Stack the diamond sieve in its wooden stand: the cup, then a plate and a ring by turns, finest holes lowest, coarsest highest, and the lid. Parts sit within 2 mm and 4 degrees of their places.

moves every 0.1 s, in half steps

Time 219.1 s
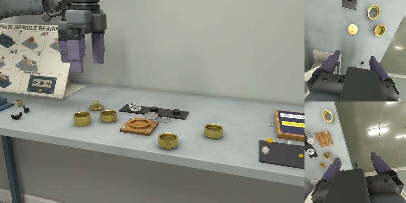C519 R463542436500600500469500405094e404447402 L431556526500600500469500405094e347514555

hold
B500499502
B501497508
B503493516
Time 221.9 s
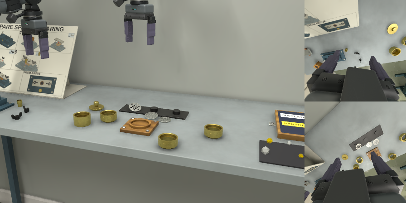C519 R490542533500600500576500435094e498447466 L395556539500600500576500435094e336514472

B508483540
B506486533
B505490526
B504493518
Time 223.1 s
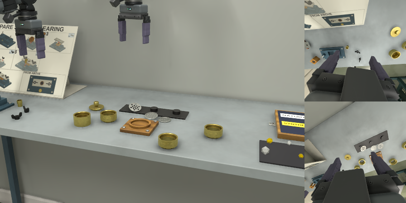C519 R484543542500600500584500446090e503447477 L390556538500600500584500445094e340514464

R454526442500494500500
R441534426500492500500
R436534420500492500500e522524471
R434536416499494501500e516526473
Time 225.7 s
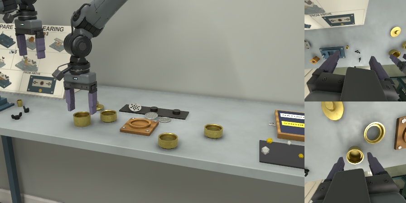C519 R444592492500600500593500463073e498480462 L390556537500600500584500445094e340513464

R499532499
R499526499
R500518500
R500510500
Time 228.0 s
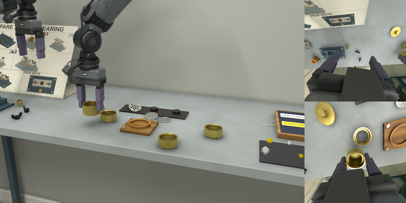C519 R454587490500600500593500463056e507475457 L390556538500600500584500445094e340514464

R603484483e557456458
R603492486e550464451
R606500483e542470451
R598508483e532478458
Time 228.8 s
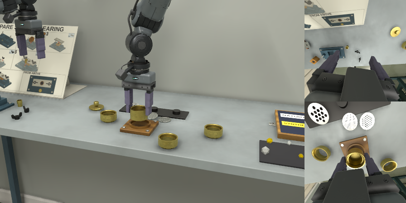C519 R491590484499600500593501463056e521466442 L390556537500600500584500445094e340514464

R503510500
hold
hold
R500500500
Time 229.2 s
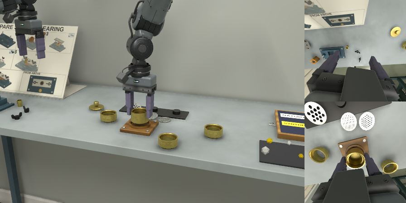C519 R492592484500600500593500463056e521467442 L390556537500600500584500445094e340514464

hold
R500498500
hold
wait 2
R500504500
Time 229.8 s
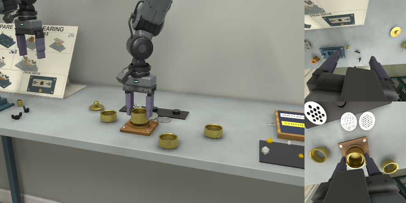C519 R492592484500600500593500463056e521467442 L390556537500600500584500445094e340514464

R500508500
R499512501
R500512503
R501510501
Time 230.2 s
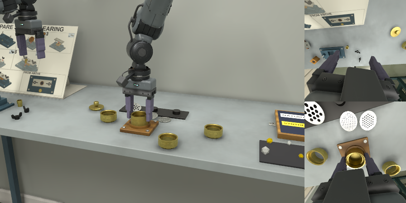C519 R492595484500600500593500463056e520469443 L390556537500600500584500445094e340514464

R500506500
R500502500
R500500500
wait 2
R500502500500500500510
R500502500500500500508
hold
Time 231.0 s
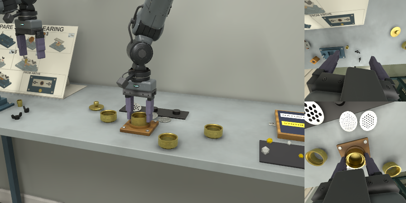C519 R492596484500600500593500463056e519469443 L390556537500600500584500445094e340514464

hold
hold
hold
hold
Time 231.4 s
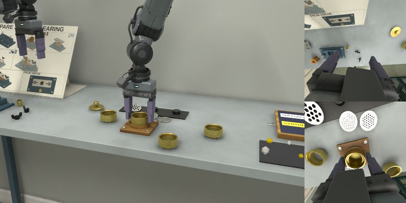C519 R492596484500600500593500463066e519469443 L390556537500600500584500445094e340514464

hold
hold
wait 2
R500496500
R500486500
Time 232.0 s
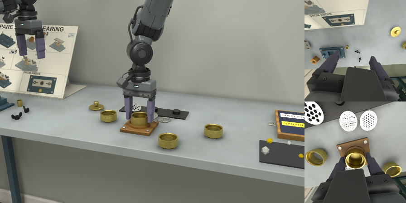C519 R492596484500600500593500463064e519469443 L390556537500600500584500445094e340514464

R500464500501500499500
R503444506
R514452531504500499500e514468503
R523474558507500499500e501480521
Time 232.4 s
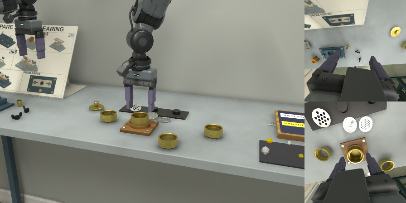C519 R493586486501600502593500463064e522464441 L390556537500600500584500445094e340514464

R527504577510500499500e486502534
R532528581509500497500e473520538
R526540567509500497500e470526535
R518540550510500499500
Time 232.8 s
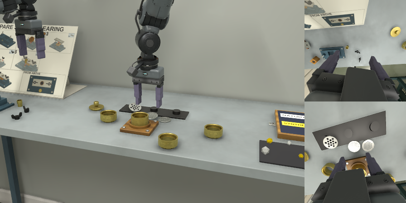C519 R499590503502600509593501463064e518466449 L390556538500600500584500445094e340514464

R511534526507500499500
R504524510504500499500
R503514503
R500506500
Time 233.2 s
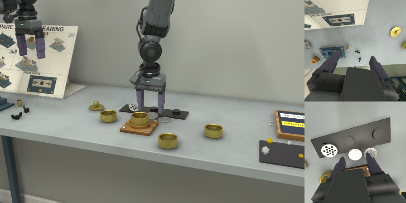C519 R501596506503599512593502463064e515470451 L390556537500600500584500445094e340514464

hold
hold
hold
hold
R500500500500490497490
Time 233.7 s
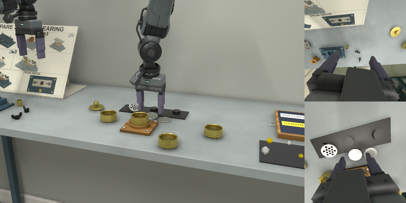C519 R501596506503599512593502464064e514470451 L390556537500600500584500445094e340514464

R500500500501480496500
R500500500501474496500
R501500499500472494500
R499500501500470494500
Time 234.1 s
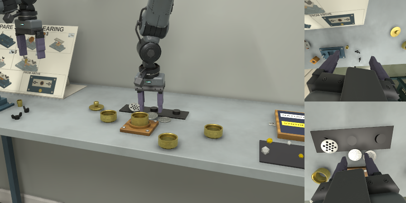C519 R501596506504599513599498484054e515469452 L390556537500600500584500445094e340514464

R499500501500470494500
R500504500500470494500
R500508500500470494500
R500514503500474494500e491510503
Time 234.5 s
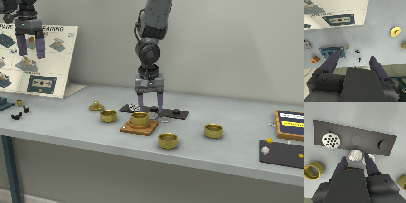C519 R501597506505599514600494504054e514469454 L390556537500600500584500445094e340514464

R500518503500478494500
R501520501500488497500
R501516501500496500500
R501510501
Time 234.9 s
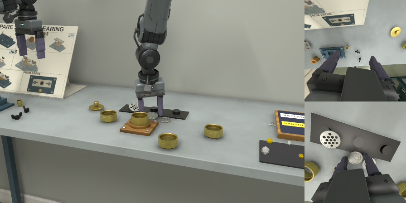C519 R501601507506599515599492515054e512471454 L390556537500600500584500445094e340514464

R499506501
hold
R500500500
hold
hold
R500500500500500500488
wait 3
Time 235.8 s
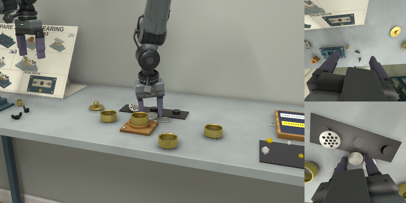C519 R501602507506599515599492515049e511472455 L390556537500600500584500445094e340514464

hold
hold
R500496500
R500492500
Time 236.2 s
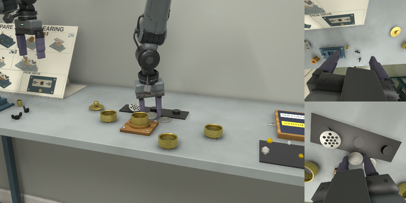C519 R501601507506599515599492515045e511472454 L390556537500600500584500445094e340514464

R499472493499502501500
R492446477493506504500
R485434453487508504500e538452479
R475440429487508504500e540454466
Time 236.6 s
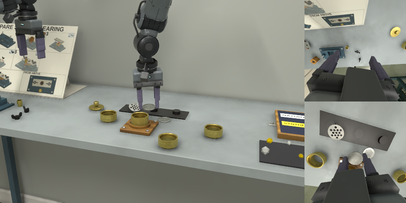C519 R499592502504599510599495511045e517465451 L390556538500600500584500445094e340514464

R468458416489508506500e534470458
R468484416489508506500e522488465
R475506438489508506500
R486520466491506503500
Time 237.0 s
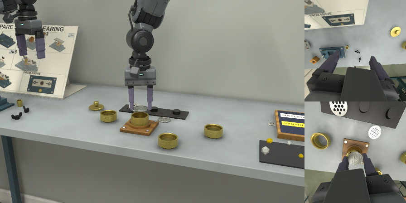C519 R492587485500600501600499505045e522461444 L390556537500600500584500445094e340514464

R496520487496502501500
R499512496499500501500
R499506499
hold
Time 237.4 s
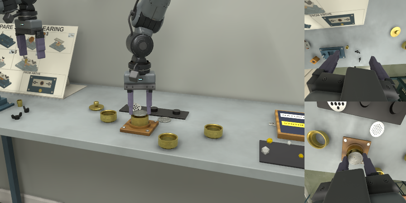C519 R492590483500600500600500505045e521464444 L390556537500600500584500445094e340514464

hold
hold
R501502501
R499506501
R499508501
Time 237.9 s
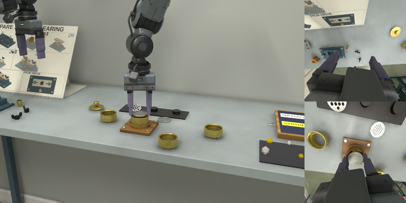C519 R492591484500600500600500505045e521464444 L390556537500600500584500445094e340514464

R500506500
hold
hold
R500500500500500500510
R500500500500500500508
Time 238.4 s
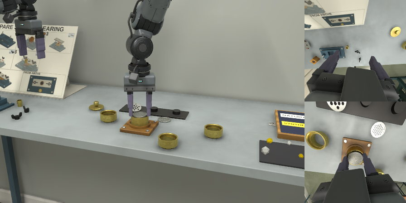C519 R492591484500600500600500504045e521465444 L390556537500600500584500445094e340514464

hold
hold
hold
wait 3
R500494500500500500519
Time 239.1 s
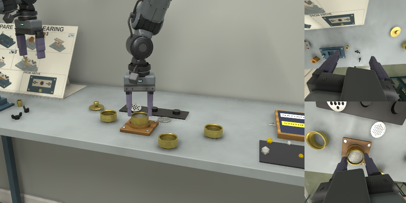C519 R492591484500600500600500505053e521465444 L390556537500600500584500445094e340514464

R494486503500502500500
R470478518500508500500
R442474535500512500500e484500535
R419482549500514500500
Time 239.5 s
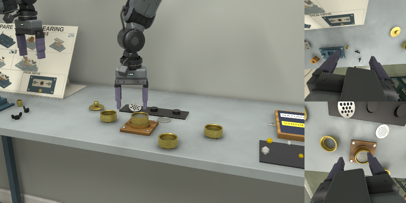C519 R483586489500600500600500498072e520464447 L390556537500600500584500445094e340514464

R410494554500516500500
R413510549500516500500
R427520540500516500500e447532549
R454524525500512500500
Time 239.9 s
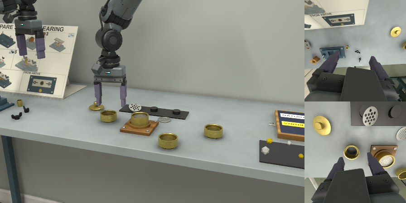C519 R466589499500600500599500486072e509471459 L390556538500600500584500445094e340514464

R479524513500508500500
R496518504
R499508501
hold
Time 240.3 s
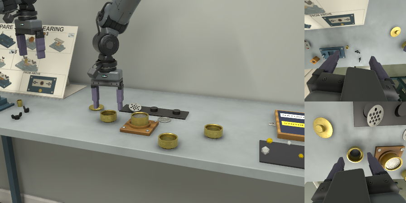C519 R464592500500600500599500483072e505474461 L390556538500600500584500445094e340514464

hold
hold
R500506500
R500514500
R500520500
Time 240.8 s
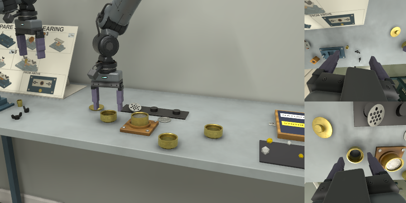C519 R464594500500600500599500484072e505475461 L390556537500600500584500445094e340514464

R500524500
R500526500
R499522499
R499514501
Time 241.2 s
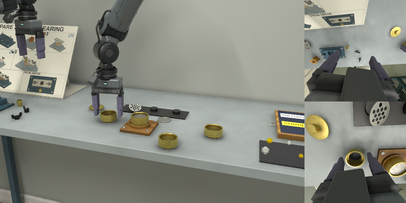C519 R464599500500600500599500484072e502478461 L390556537500600500584500445094e340514464

hold
R500502500
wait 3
R500500500500500500478
hold
hold
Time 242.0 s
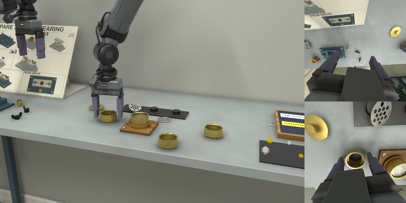C519 R464600500500600500599500484072e502478461 L390556537500600500584500445094e340514464

hold
hold
hold
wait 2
R500498500
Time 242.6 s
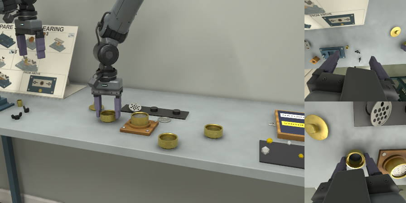C519 R464600500500600500599500484056e502478461 L390556537500600500584500445094e340514464

R500492500
R506474497
R517450492e534466492
R537438481e550454479
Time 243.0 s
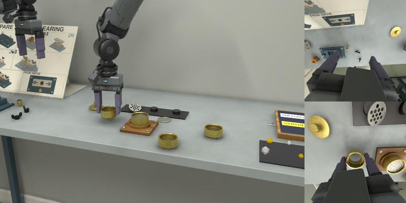C519 R465596499500600500599500484056e506475460 L390556537500600500584500445094e340514464

R560442467e560452461
R575454457e561456448
R583468453e556460440
R578484454e544470442
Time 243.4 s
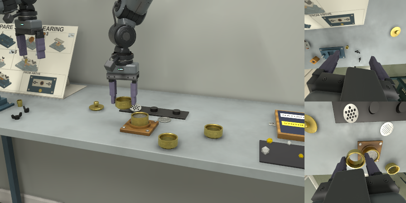C519 R478584492500600500599500484056e519465449 L390556537500600500584500445094e340514464

R568498461e530480454
R547510474
R524516488
R509518494
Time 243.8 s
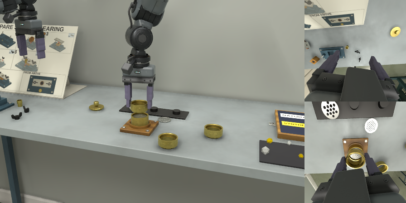C519 R491585484500600500599500484056e523462441 L390556537500600500584500445094e340514464

R501510499
R500502500
hold
hold
R500502500
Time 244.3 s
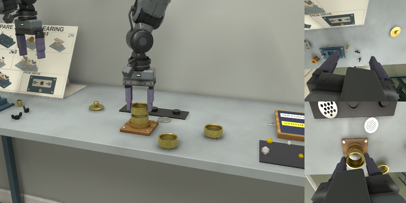C519 R492587484500600500599500484056e523463441 L390556537500600500584500445094e340514464

R500506500
R500510500
R500510500
R500508500
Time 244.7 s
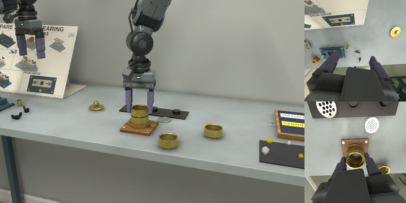C519 R492589484500600500599500484056e522465442 L390556537500600500584500445094e340514464

R500506500
hold
hold
R500502500500500500510
R500502500500500500508
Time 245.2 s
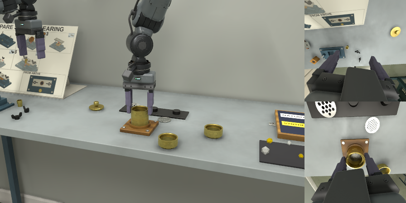C519 R492590484500600500599500484056e521465442 L390556537500600500584500445094e340514464

hold
hold
hold
hold
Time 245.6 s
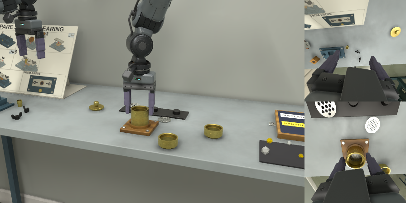C519 R492590484500600500599500484064e521465442 L390556537500600500584500445094e340514464

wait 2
R500494500
R501484501
R504458504
R511436509e520460492
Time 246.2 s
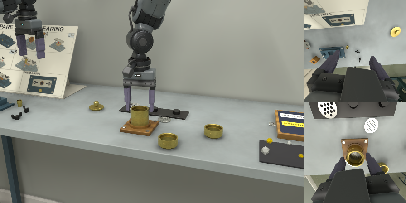C519 R492587484500600500599500484064e523463441 L390556537500600500584500445094e340514464

R538454530e511466506
R565492552e497486523
R571526562e483510534
R567548557e471528542
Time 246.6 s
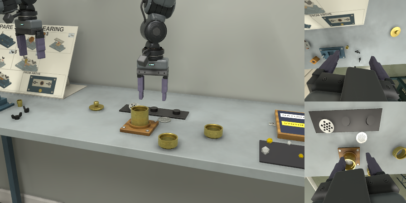C519 R504582494500600500599500484064e523459445 L390556538500600500584500445094e340514464

R550560543e463538542
R534562529e461542535
R518550513
R507534504
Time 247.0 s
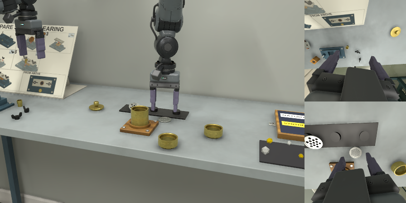C519 R512595500499600500599500484064e515468452 L390556538500600500584500445094e340514464

R503518503
R501508501
hold
hold
